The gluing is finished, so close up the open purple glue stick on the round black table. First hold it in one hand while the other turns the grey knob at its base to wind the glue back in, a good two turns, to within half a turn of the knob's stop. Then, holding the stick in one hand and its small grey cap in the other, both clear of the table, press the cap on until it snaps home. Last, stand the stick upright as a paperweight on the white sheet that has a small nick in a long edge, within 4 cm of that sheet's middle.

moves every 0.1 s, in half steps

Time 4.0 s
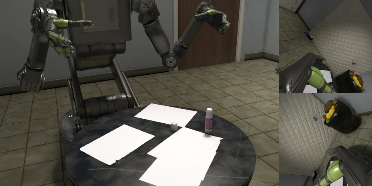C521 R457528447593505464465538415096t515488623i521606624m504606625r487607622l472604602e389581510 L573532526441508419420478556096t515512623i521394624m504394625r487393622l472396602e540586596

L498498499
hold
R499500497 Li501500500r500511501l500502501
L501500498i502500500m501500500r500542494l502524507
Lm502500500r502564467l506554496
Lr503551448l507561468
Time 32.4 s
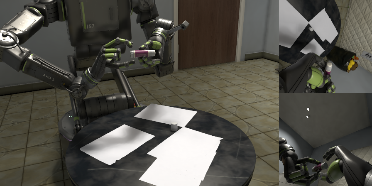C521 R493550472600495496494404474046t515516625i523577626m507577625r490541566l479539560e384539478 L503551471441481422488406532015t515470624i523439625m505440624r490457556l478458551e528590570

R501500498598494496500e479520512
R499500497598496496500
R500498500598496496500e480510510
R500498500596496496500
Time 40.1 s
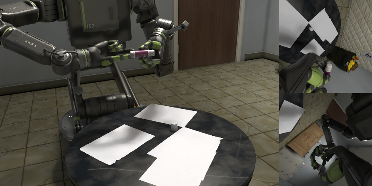C521 R492552474597490478523505597041t515518624i524573626m506574625r490540563l479539558e375519477 L503551471441481422488406532015t514470624i523439625m506440625r490457556l478458551e528589570

Rr500501503
hold
Rr500500501
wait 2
Re487524506
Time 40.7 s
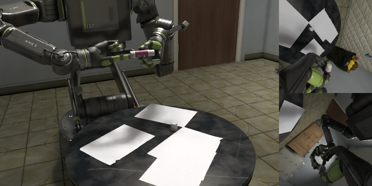C521 R492552474597490478523506597040t515519624i524573626m506574625r490540566l479539559e375519477 L503551471441481422488406532015t514470624i523439625m506440625r490457556l478458551e528589570

Re479546512
R500500500e480554515
R500500500499500502500e484552516
Re488552517
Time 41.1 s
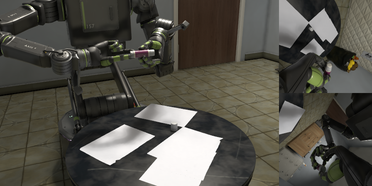C521 R492552474597490478523506597040t515519624i524573626m506574625r490540566l479539559e371530480 L503551471440481422488406532015t514470624i523439625m506440625r490457556l478458551e528589570

Rt500501501e490552518
R499500502e494550517
R499500502e498554520
Rt500501500e501554521
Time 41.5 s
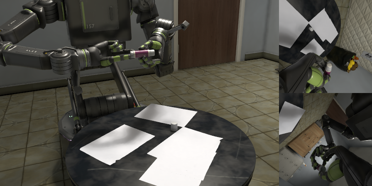C521 R492552474597490478523506597040t515519625i524573626m506574625r490540566l479539559e369541484 L503551471441481422488406532015t514470624i523439625m506440625r490457556l478458551e528589570

R502500501e506552521
R502500501e508552521
Rt500501499e511554525
R501500503e514554528
